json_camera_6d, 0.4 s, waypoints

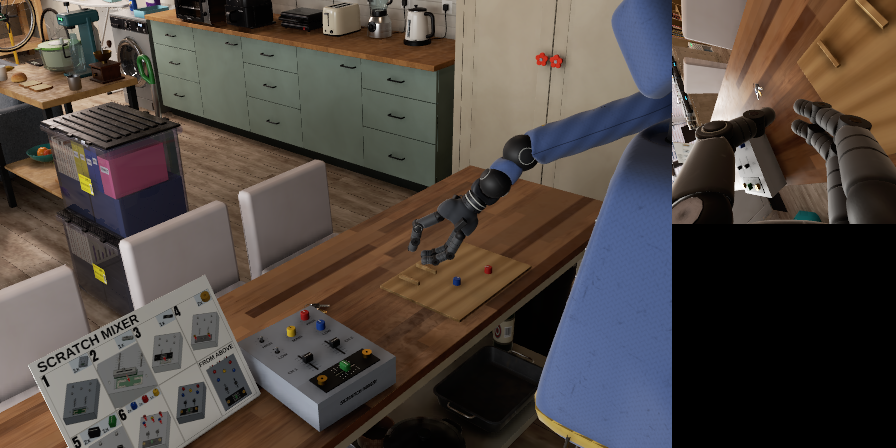R 223 68 1903, -64 65 41, 76 57 31, 22, tips 0 -23 177, 15 22 178, -15 22 178. Base. Camera 1087, -5 -89 -45
{"arm": {"position": [0.223, 0.068, 1.903], "rotation": [0.032, -0.510, 0.859, 0.765, 0.566, 0.308], "gripper": 0.022, "thumb": [0.000, -0.023, 0.177], "index": [0.015, 0.022, 0.178], "middle": [-0.015, 0.022, 0.178]}, "base": [0.000, 0.000, 0.000]}

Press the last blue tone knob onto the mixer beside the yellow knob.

{"arm": {"position": [0.316, 0.080, 1.985], "rotation": [0.149, -0.478, 0.865, 0.965, 0.261, -0.022], "gripper": 0.022, "thumb": [0.000, -0.023, 0.177], "index": [0.015, 0.023, 0.178], "middle": [-0.015, 0.022, 0.179]}, "base": [0.000, 0.000, -0.001]}
